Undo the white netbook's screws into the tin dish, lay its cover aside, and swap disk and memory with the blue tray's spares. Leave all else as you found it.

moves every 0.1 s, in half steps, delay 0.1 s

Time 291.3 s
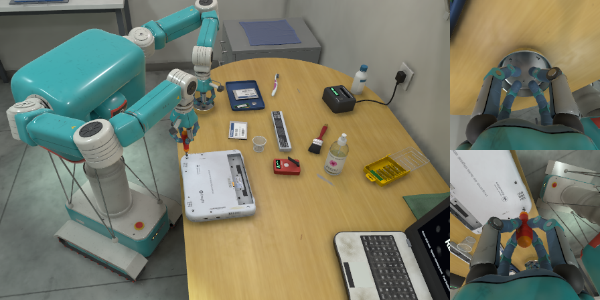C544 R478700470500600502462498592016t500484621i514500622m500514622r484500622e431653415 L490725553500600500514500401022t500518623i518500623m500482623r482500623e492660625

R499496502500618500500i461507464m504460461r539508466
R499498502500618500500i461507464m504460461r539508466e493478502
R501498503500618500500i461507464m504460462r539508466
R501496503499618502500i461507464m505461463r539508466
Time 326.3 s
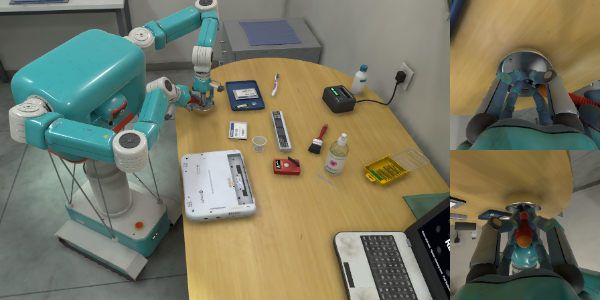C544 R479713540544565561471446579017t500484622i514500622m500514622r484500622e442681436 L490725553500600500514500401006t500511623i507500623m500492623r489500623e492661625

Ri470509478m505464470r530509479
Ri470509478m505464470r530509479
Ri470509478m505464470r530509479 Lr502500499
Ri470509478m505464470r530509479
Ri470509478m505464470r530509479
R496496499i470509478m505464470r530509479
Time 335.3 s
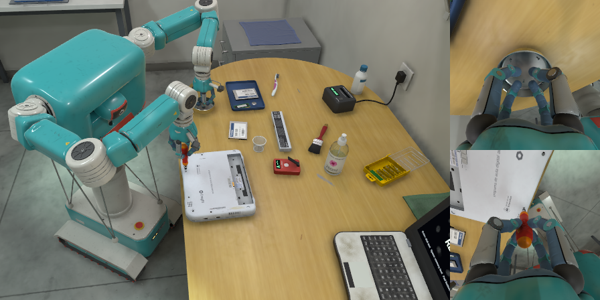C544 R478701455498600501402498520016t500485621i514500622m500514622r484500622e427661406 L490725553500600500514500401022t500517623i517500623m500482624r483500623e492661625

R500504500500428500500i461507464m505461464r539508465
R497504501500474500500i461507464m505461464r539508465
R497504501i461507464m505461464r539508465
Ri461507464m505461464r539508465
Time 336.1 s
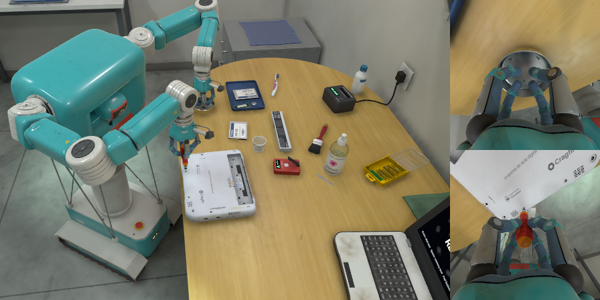C544 R478700455498600499405498468016t500485621i514500622m500514622r484500622e427661407 L490725553500600500514500401022t500517623i517500623m500482624r483500623e492661625

R497494501500592500500i461507464m505461463r539508465
R497494501500612500500t500525482i466509472m506465471r535509473e493488495
R497496501502616501500t500525484i467509474m506466474r534509475
R497496503502618501500t500527480i464508469m505462465r537508470
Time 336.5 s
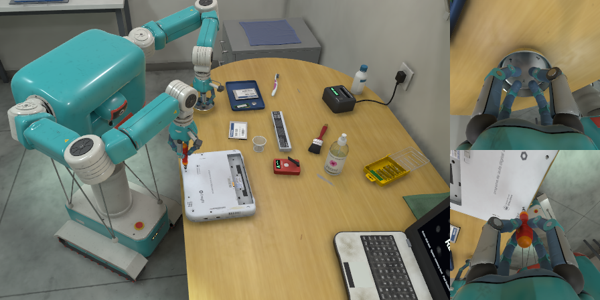C544 R478700455498600501405498532017t500484621i514500622m500515622r484500622e426659407 L490725553500600500514500401022t500517623i517500623m500482624r483500623e492661625

R497498503500618500500t500530477i461507464m504458456r539508465
R497496501499620502500i461507464m504458457r540508465e495484496
R499496502499618502500i461507464m505460462r539508465
R499496502500618500500i461507464m505462465r539508465
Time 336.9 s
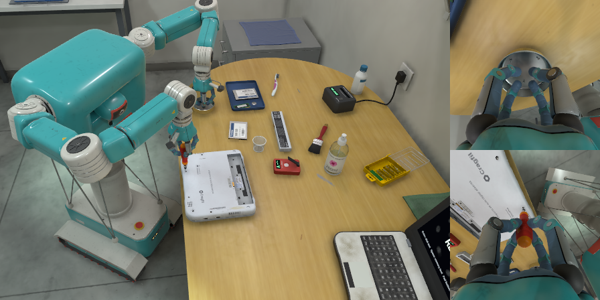C544 R478700455499600502464497593016t500484622i514500622m500514622r484500622e425657406 L490725553500600500514500401022t500517623i517500623m500482624r483500623e492661625

R499498504500618500500i461507464m505461463r539508465e496484500
R499498502500618500500i461507464m504460461r539508465
R499496502499618502500i461507464m504460461r539508465
R499496502499618502500i461507464m505460462r539508465
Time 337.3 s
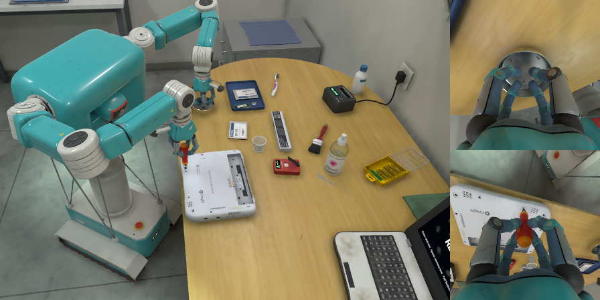C544 R478700456501600502548498587016t500484622i514500622m500514622r484500622e424654406 L490725553500600500514500401022t500517623i517500623m500482624r483500623e492661625

R501496503500618500500i461507464m505460463r539508465e498480506
R499498502500618500500i461507464m505460462r539508465
R500496500500618500500i461507464m505460462r539508465
R500498500500618500500i461507464m505460462r539508465e498482506
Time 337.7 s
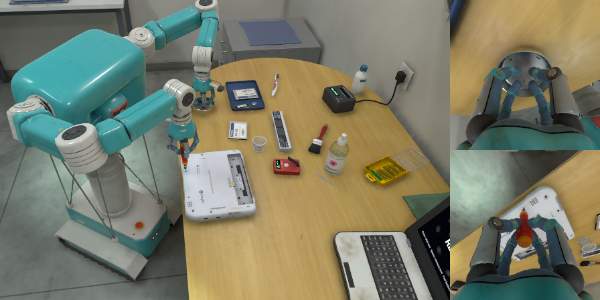C544 R478700456502600500598498519016t500484622i514500622m500514622r484500622e424650407 L490725553500600500514500401022t500517623i517500623m500482624r483500623e492661625

R500498500500618500500i461507464m505460462r539508465
R500496500500618500500i461507464m505460462r539508465
R500496500500616500500i461507464m505460462r539508465e499482508
R500496500500618500500i461507464m505460462r539508465
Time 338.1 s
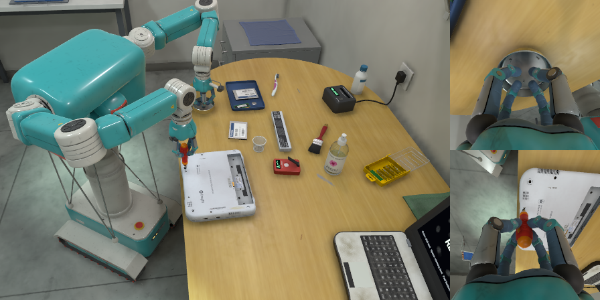C544 R479700455501600498577498437016t500484622i514500622m500514622r484500622e423647408 L490725553500600500514500401022t500517623i517500623m500482624r483500623e492661625

R498498499500618500500i461507464m505460462r539508465e498478510
R499498497500618500500i461507464m505460462r539508465
R498496499500608500500i461507464m505460462r539508465
R498496499500570500500i461507464m505460462r539508465
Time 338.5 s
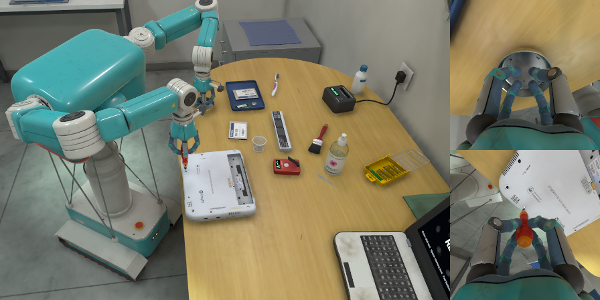C544 R479700455500600498502498400016t500484622i514500622m500514622r484500622e423642410 L490725553500600500514500401022t500517623i517500623m500482624r483500623e492661625

R497496501500526500500i461507464m505460462r539508465
Rt500528480i463508468m505462466r537509469
Rt500523485i469509477m506467475r531510478
R500498500i470509478m506468475r530509479
R501498498i470509478m506464470r530509479
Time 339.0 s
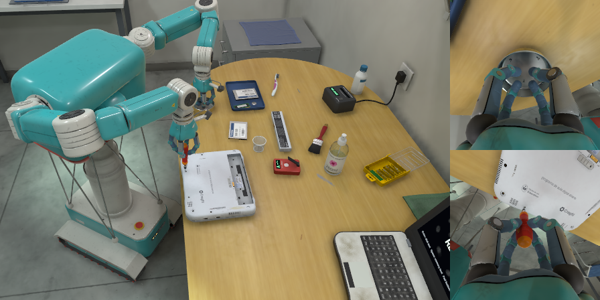C544 R479700455499600498482498402017t500484622i514500622m500515622r484500622e423641411 L490725553500600500514500401022t500517623i517500623m500482624r483500623e492661625

Ri470509478m506464470r530509479
R498500499i470509478m506464470r530509479
R498502499i470509478m506464470r530509479
R498504499i470509478m506464470r530509479
R499506502500492500500t500526482i467508473m505462465r534509474
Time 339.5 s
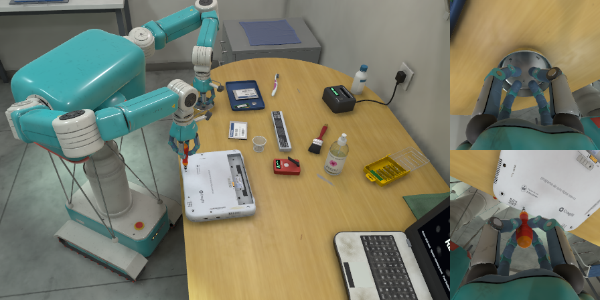C544 R479700454499600498482498402017t500484622i514500622m500514622r484500622e423641410 L490725553500600500514500401022t500517623i517500623m500482624r483500623e492661625

R499508502500452500500t500528480i464507469m504460461r537508470
R499508502500408500500t500530476i461507464m504458458r540507465e502514494
R497506501500386500500i461507464m505460462r539507465e501516492
R497506501500382500500i461507464m505462465r539507465
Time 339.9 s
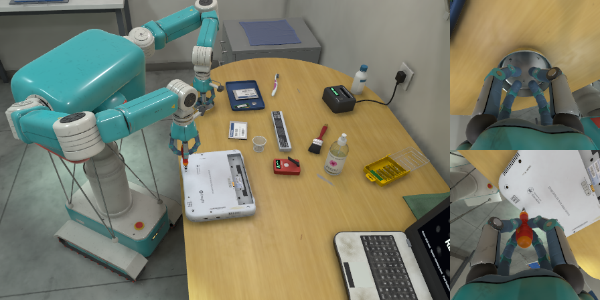C544 R479700455501600498526498403016t500484621i514500622m500514622r484500622e423643410 L490725553500600500514500401022t500517623i517500623m500482624r483500623e492661625

R497504501500382500500t500530477i461507465m505462466r539507466
R497504501500380500500i461507464m505461464r539507465
R496504500500380500500i461507464m505460463r539507465e499516491
R496504500498380499500i461507464m505461463r539507465
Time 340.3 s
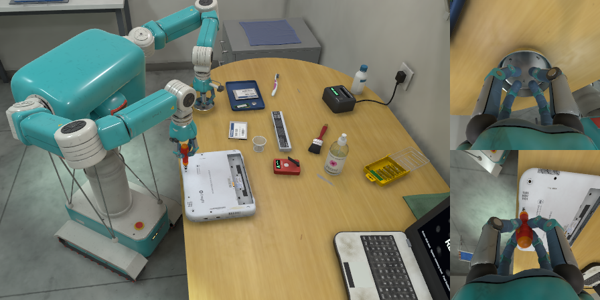C544 R479701455502600499590498457016t500485621i514500622m500514622r484500622e423647408 L490725553500600500514500401022t500517623i517500623m500482624r483500623e492661625

R497504501498380499500i461507464m505461464r539507465
R497504501500380500500i461507464m505461464r539507465
R496504500500380500500i461507464m505461464r539507465
R496504500500380500500i461507464m505461464r539507465e500518494
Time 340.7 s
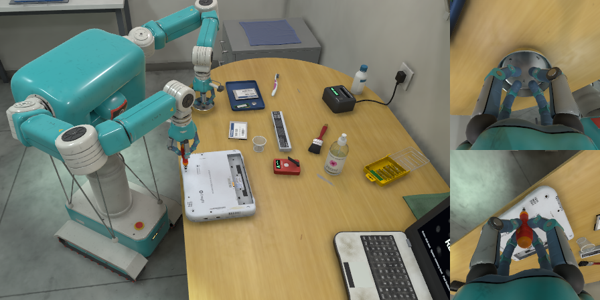C544 R478701455503600501591497542016t500485621i514500622m500514622r484500622e424651406 L490725553500600500514500401022t500517623i517500623m500482624r483500623e492660625

R496504499498380499500i461507464m505461464r539507465
R498504499498380499500i461507464m505461464r539507465
R498504499500378500500i461507464m505461464r539508465
R498504499500378500500i461507464m505461463r539508465e504514501
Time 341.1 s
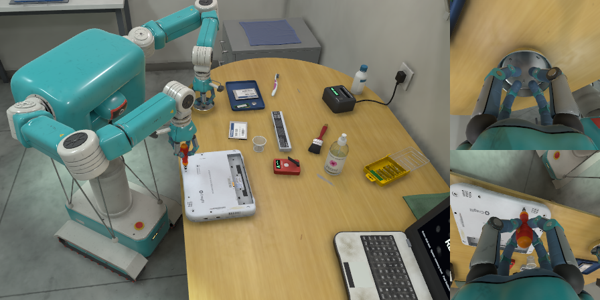C544 R478701455501600502526497596016t500485621i514500622m500514622r484500622e424654406 L490725553500600500514500401022t500517623i517500623m500482624r483500623e492660625

R498504499498380499500i461507464m505461464r539508465
R499504497498380499500i461507464m505461464r539508465
R499504497500380500500i461507464m505461464r539508465
R498504499500380500500i461507464m505461464r539508465e506514502
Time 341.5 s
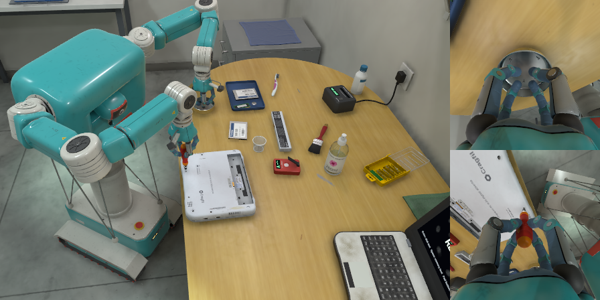C544 R478701455499600502443498582016t500485621i514500622m500514622r484500622e425657406 L490725553500600500514500401022t500517623i517500623m500482624r483500623e492661625

R500504500498380499500i461507464m505461464r539508465
R500504500498380499500i461507464m505461463r539508465
R500504500500380500500i461507464m505461464r539508465e504514501
R500504500500388500500i461507464m505461464r539508465
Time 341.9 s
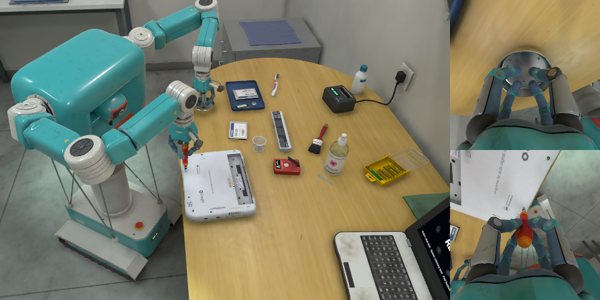C544 R478701455498600500400498509016t500485621i514500622m500514622r484500622e426660407 L490725553500600500514500401022t500517623i517500623m500482624r483500623e492661625

R500504500500428500500i461507464m505461464r539508465
Ri461507464m505461463r539508465
R498504499500494500500i461507464m505461463r539508465
R497504501i461507464m505461464r539508465
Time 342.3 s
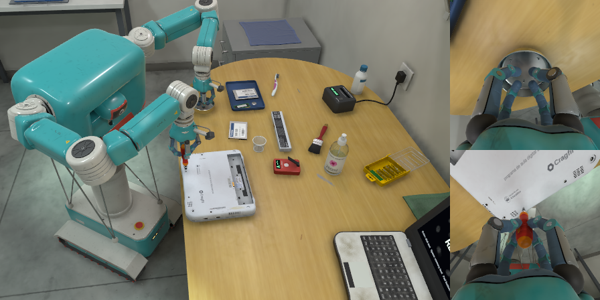C544 R478701455498600500405498468016t500485621i514500622m500514622r484500622e427661407 L490725553500600500514500401022t500517623i517500623m500482624r483500623e492660625

Ri461507464m505461464r539508465
R497498501i461507465m505461464r539508466
R497494501500506500500i461507464m505461463r539508465
R497494501500546500500t500529478i461507464m505460463r539508465
R497494501500592500500t500528480i463508468m505462467r537509469e496486499
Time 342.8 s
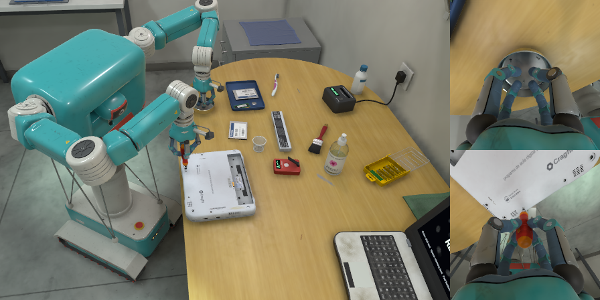C544 R478700455498600500404498473016t500485621i514500622m500514622r484500622e427661407 L490725553500600500514500401022t500517623i517500623m500482624r483500623e492661625

R497496501499612502500t500523485i469509477m506468476r531510478
R497496501500616500500t500525483i467508474m506465471r534509475
R497496503500618500500t500528480i464507469m504460461r537508470e493488495
R497496503500618500500t500530477i461507464m504457455r540507465
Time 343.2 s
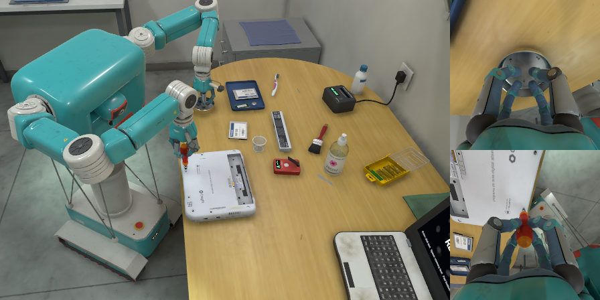C544 R478700455498600501415498552017t500484622i514500622m500514622r484500622e426659406 L490725553500600500514500401022t500517623i517500623m500482624r483500623e492661625

R499496502500618500500i461507464m504459459r539507465
R499498502502618501500i461507464m505461464r539507465e494488498
R499498502502618501500i461507464m505462465r539507465
R499496504499616502500i461507464m505460463r539507465
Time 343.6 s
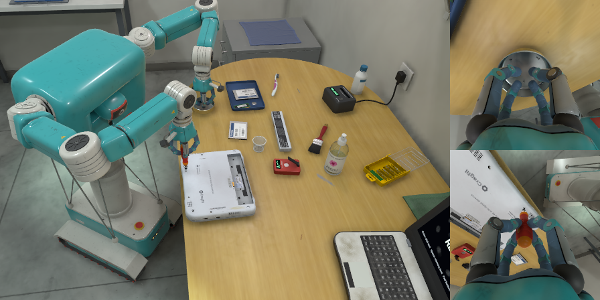C544 R478700455500600503485497599016t500484621i514500622m500514622r484500622e425656406 L490725553500600500514500401022t500517623i517500623m500482624r483500623e492660625

R499496502499618502500i461507464m504460461r539508465e497482503
R499496502500618500500i461507464m505460461r539508465
R499498502500618500500i461507464m505460462r539508465
R499498502500618500500i461507464m505461463r539508465e500482506
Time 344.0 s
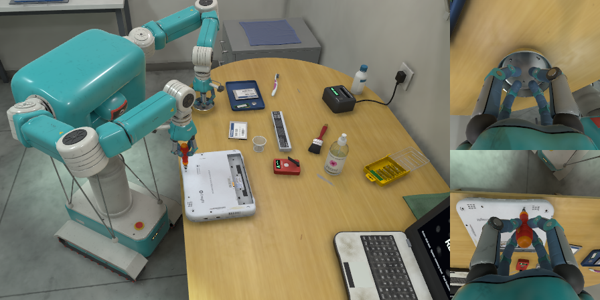C544 R478700455502600501567498575016t500484621i514500622m500514622r484500622e424652406 L490725553500600500514500401022t500517623i517500623m500482624r483500623e492661625

R501496503500616500500i461507464m505460463r539508465
R500496500500618500500i461507464m505460462r539508465
R500498500502620501500i461507464m505460462r539508465e498482506
R500496500502618501500i461507464m505460462r539508465
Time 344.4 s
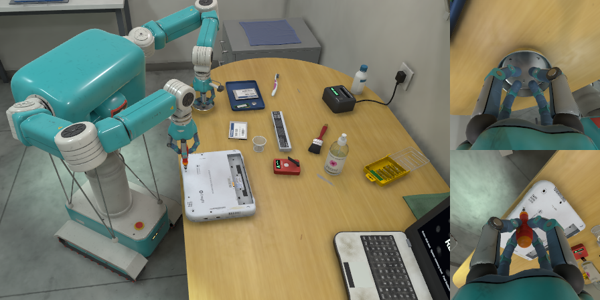C544 R479700455502600500600498497016t500484621i514500622m500514622r484500622e423649407 L490725553500600500514500401022t500517623i517500623m500482624r483500623e492660625

R500496500500618500500i461507464m505460462r539508465
R500498500499618502500i461507464m505460462r539508465e500480511
R498498499499618502500i461507464m505460462r539508465
R498496499500616500500i461507464m505460462r539508465
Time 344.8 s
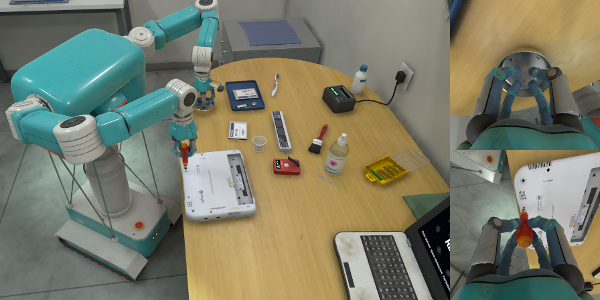C544 R479700455501600498562498422016t500484621i514500622m500514622r484500622e423645409 L490725553500600500514500401022t500517623i517500623m500482624r483500623e492660625

R498498499500618500500i461507464m505460462r539508465
R499496497500610500500i461507464m505460462r539508465e498480510
R498496499500570500500i461507464m505460462r539508465
Ri461507464m505460462r539508465
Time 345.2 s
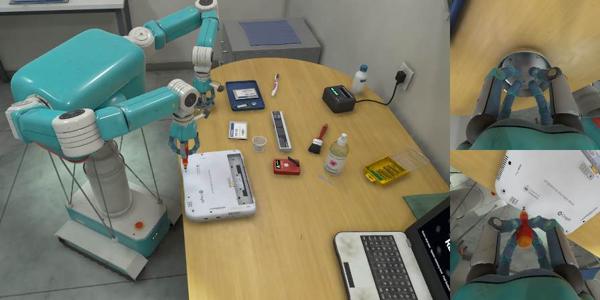C544 R479700454499600498487498401016t500484621i514500622m500514622r484500622e423641411 L490725553500600500514500401022t500517623i517500623m500482624r483500623e492660625

Rt500528480i463508468m505462466r537508469
Rt500523485i469509477m506468475r531510478
Ri470509478m506468475r530509479
R497500501i470509478m506465470r530509479
R497502501t500523486i470509478m506464470r530509479
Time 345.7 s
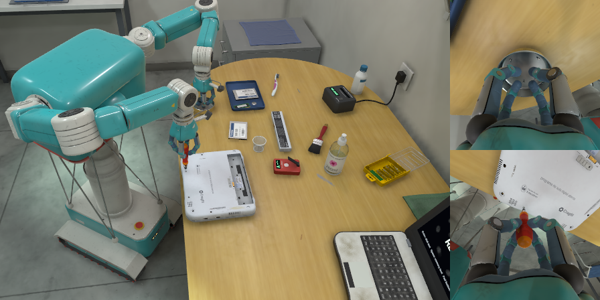C544 R479700454500600498482498402017t500484622i514500622m500515622r484500622e422640411 L490725553500600500514500401022t500517623i517500623m500482624r483500623e492660625

R498504499i470509478m506464470r530509479
R498506499500492500500i470509478m506464470r530509479
R499506502500452500500t500524484i468508476m505463468r532509477
R499506502498408499500t500527481i465508471m505461463r535508472
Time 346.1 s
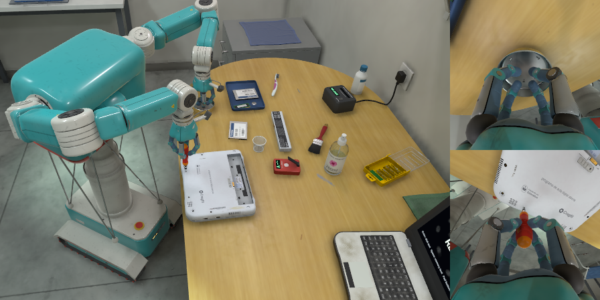C544 R479700455500600498488498401017t500484622i514500622m500514622r484500622e422641410 L490725553500600500514500401022t500517623i517500623m500482624r483500623e492660625

R499506502498386499500t500529477i462507466m504459458r538508467e505520493
R497506501500382500500t500530476i461507464m504459458r539507465
R497506501500380500500i461507464m505461463r539507465
R497504501500380500500i461507465m505462466r539507466e503520493
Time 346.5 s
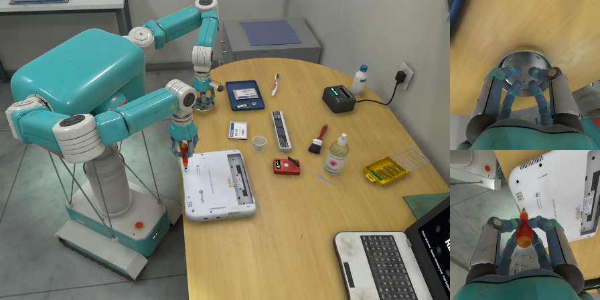C544 R479700455502600499564498423016t500484621i514500622m500514622r484500622e423644409 L490725553500600500514500401022t500517623i517500623m500482624r483500623e492660625

R497504501498380499500i461507464m505462465r539507465
R496504500498380499500i461507464m505460463r539507465
R496504500500380500500t500530477i461507464m505460463r539507465
R497504501500380500500i461507464m505461464r539507465e500516494
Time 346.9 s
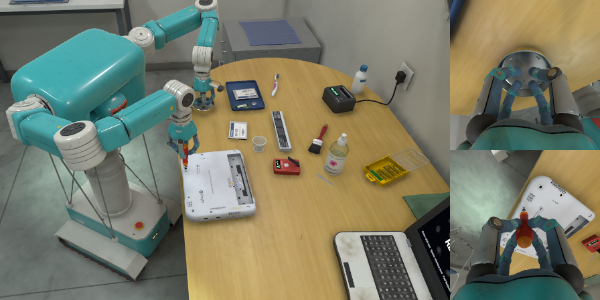C544 R478700455503600500600497500016t500485621i514500622m500514622r484500622e423648407 L490725553500600500514500401022t500517623i517500623m500482624r483500623e492660625

R498504499498380499500i461507464m505461464r539507465
R496504499498380499500i461507464m505461464r539507465
R496504499500380500500i461507464m505461464r539507465
R496504499500380500500i461507464m505461464r539507465
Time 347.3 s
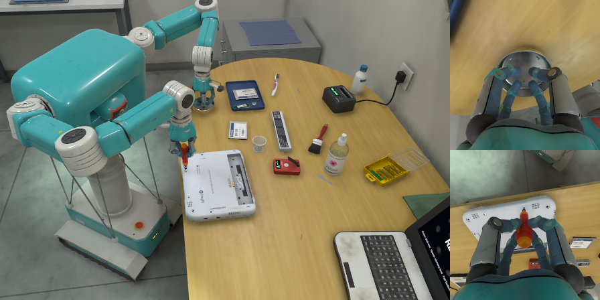C544 R478700455502600502565497576016t500485621i514500622m500514622r484500622e423652406 L490725553500600500514500401022t500517623i517500623m500482624r483500623e492660625

R498504499498380499500i461507464m505461464r539507465e504516500
R499504497498380499500i461507464m505461464r539508466
R499504497498380499500i461507464m505461464r539508466
R499504497500380500500i461507464m505461464r539508465e507514503
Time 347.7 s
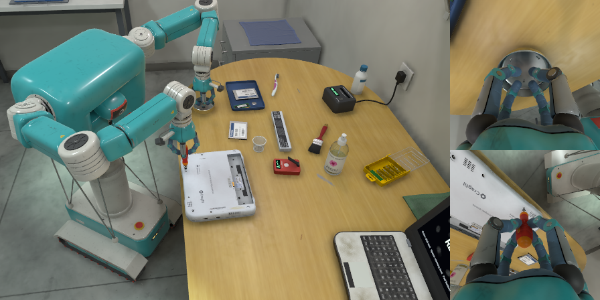C544 R478700455500600503483497599016t500485621i514500622m500514622r484500622e424655405 L490725553500600500514500401022t500517623i517500623m500482624r483500623e492660625

R498504499500380500500i461507464m505461464r539508465
R498504499498380499500i461507464m505461464r539508465
R501504498498380499500i461507464m505461463r539508465
R501504498500382500500i461507464m505461463r539508465e507510505
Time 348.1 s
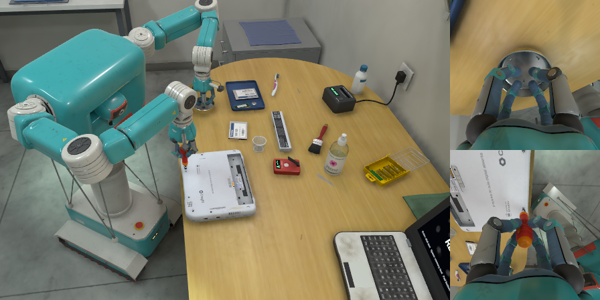C544 R478700455498600501414498550016t500485621i514500622m500514622r484500622e425658406 L490725553500600500514500401022t500517623i517500623m500482624r483500623e492661625

R500504500500380500500i461507464m505461464r539508466
R500504500500388500500i461507464m505461464r539508465
R500504500500428500500i461507464m505461463r539508465
R500504500500472500500i461507464m505461463r539508465
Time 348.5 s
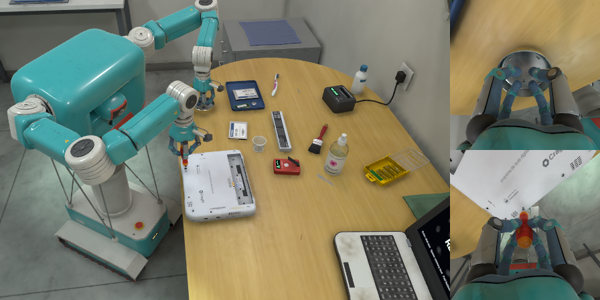C544 R478700455498600500404498472016t500485621i514500622m500514622r484500622e427660407 L490725553500600500514500401022t500517623i517500623m500482624r483500623e492660625

Ri461507464m505461463r539508465
Ri461507464m505461464r539508465
R497502501i461507464m505461464r539508465
R497498501i461507465m505461464r539508466
R497494501500506500500i461507464m505461463r539508465
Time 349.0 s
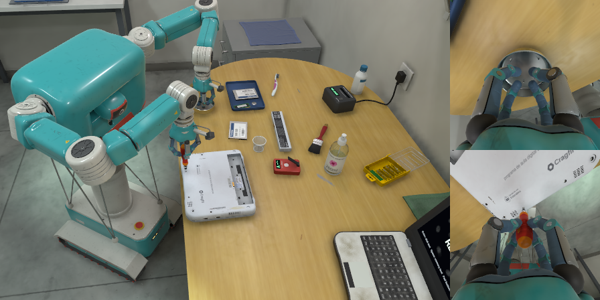C544 R478700455498600500405498467016t500485621i514500622m500514622r484500622e427661407 L490725553500600500514500401022t500517623i517500623m500482624r483500623e492660625

R497494501500546500500i461507464m505460463r539508465
R497494501500592500500t500528480i463508468m505462467r537509469e496484499
R497496501500612500500t500523485i469509477m506468476r531510478
R497496501499616502500t500525483i467508474m506465472r533509475
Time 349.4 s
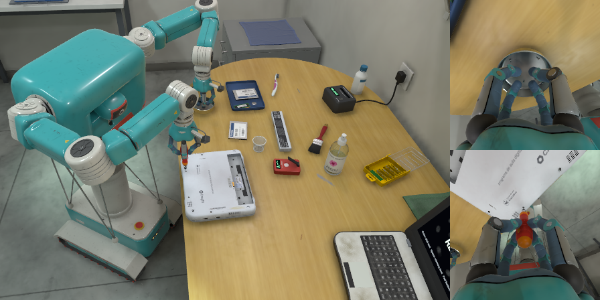C544 R478700455498600501400498501016t500484621i514500622m500514622r484500622e426659407 L490725553500600500514500401022t500517623i517500623m500482624r483500623e492661625

R497496501499618502500t500528480i464507469m504460461r537508470
R497496501500620500500t500530477i461507464m504457455r539507466e495488496
R497496503500618500500i461507464m504459459r539507466
R499498504500618500500i461507464m505461464r539507466e496482500
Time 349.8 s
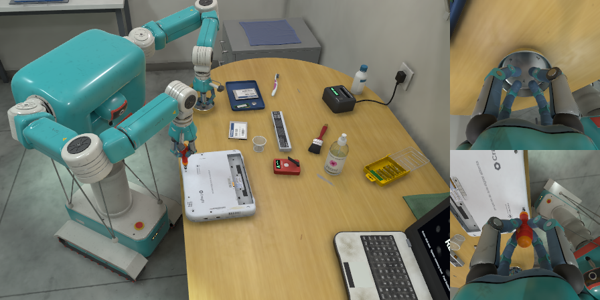C544 R478700455499600502436498577016t500484622i514500622m500514622r484500622e425657406 L490725553500600500514500401022t500517623i517500623m500482624r483500623e492661625

R499498504499618502500i461507464m505461465r539507466
R499496502499618502500i461507464m505460462r539508465
R499498502500620500500i461507464m505460461r539508466
R499498502500618500500i461507464m505460462r539508466e497482503
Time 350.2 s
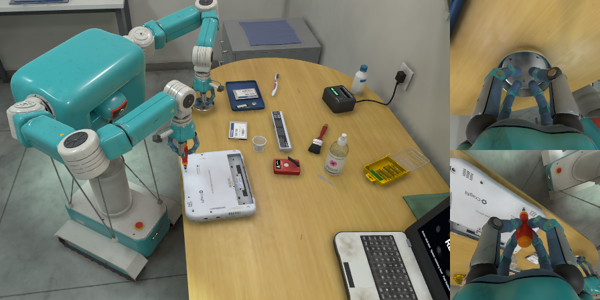C544 R478700455500600502518498598016t500484621i514500622m500514622r484500622e424654406 L490725553500600500514500401022t500517623i517500623m500482624r483500623e492660625

R499496502500618500500i461507464m505460462r539508465
R501496503500618500500i461507464m505460462r539508465
R502498501500618500500i461507464m505460462r539508466e498482506
R500498500502618501500i461507464m505460462r539508466
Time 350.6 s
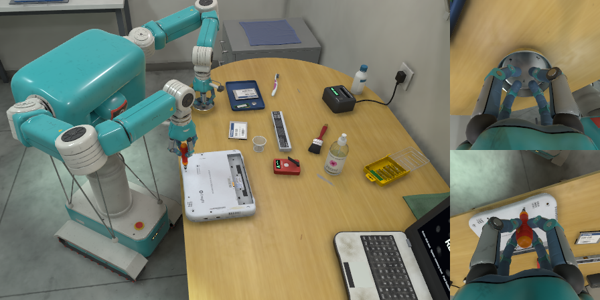C544 R478700455502600501587498550016t500484621i514500622m500514622r484500622e423650406 L490725553500600500514500401022t500517623i517500623m500482624r483500623e492661625

R500496500502618501500i461507464m505460462r539508466
R500496500499618502500i461507464m505460462r539508465e499482508
R500498500499620502500i461507464m505460462r539508465
R500498500500616500500i461507464m505460462r539508466e500478511
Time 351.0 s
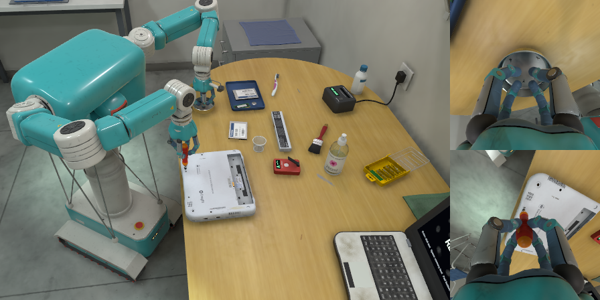C544 R479700455502600499594498465016t500484621i514500622m500514622r484500622e423647408 L490725553500600500514500401022t500517623i517500623m500482624r483500623e492661625

R498498499500616500500i461507464m505460462r539508466
R498498499500618500500i461507464m505460462r539508466
R498498499500620500500i461507464m505460462r539508465e498480510
R498500499499610502500i461507464m505460462r539508465
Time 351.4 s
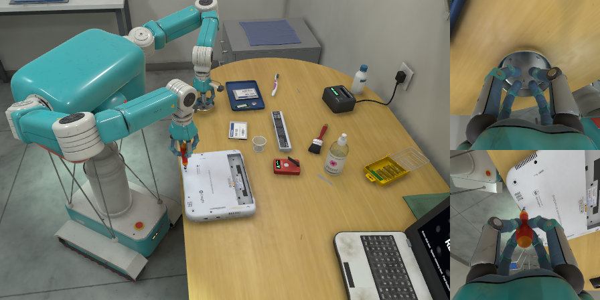C544 R479700455500600498534498406016t500484621i514500622m500514622r484500622e423642410 L490725553500600500514500401022t500517623i517500623m500482624r483500623e492660625

R498504499500570500500i461507464m505460462r539508465
R498508499500518500500i461507464m505460462r539508465
R498508499500456500500i461507464m505461463r539508466
R499508502500408500500i461507464m505461463r539508466
